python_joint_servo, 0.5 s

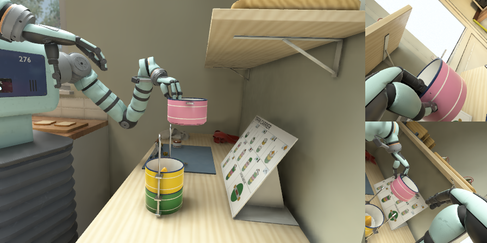R joints 66 56 -38 136 81 -75 66, 382 -27 1267, 27 32 -91, 58 70 42, 81, tips 13 -10 103, 20 89 104, 5 90 105. L joints 23 34 11 129 76 -102 38, 468 266 1191, 40 -14 -90, -85 31 -43, 0, tips 12 -32 104, 20 -42 105, 5 -43 105. Torso joints 376. Base. Camera 768 -348 1259, -39 90 -19, 91 41 4
right.servo_j([1.159, 0.973, -0.672, 2.373, 1.408, -1.312, 1.146])
right.gripper.move(0.081)
right.move_thumb(0.013, -0.010, 0.103)
right.move_index(0.020, 0.089, 0.104)
right.move_middle(0.005, 0.090, 0.105)
left.servo_j([0.402, 0.598, 0.197, 2.245, 1.334, -1.776, 0.661])
left.gripper.move(0.000)
left.move_thumb(0.012, -0.032, 0.104)
left.move_index(0.020, -0.042, 0.105)
left.move_middle(0.005, -0.043, 0.105)
torso.move(0.376)
base.move(0.000, 0.000, 0.000)

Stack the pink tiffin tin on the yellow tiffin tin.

right.servo_j([1.160, 0.974, -0.670, 2.373, 1.410, -1.312, 1.145])
left.servo_j([0.254, 0.525, 0.188, 2.310, 1.461, -1.715, 0.431])
left.move_thumb(0.014, -0.047, 0.098)
left.move_index(0.018, -0.036, 0.102)
left.move_middle(0.005, -0.036, 0.102)
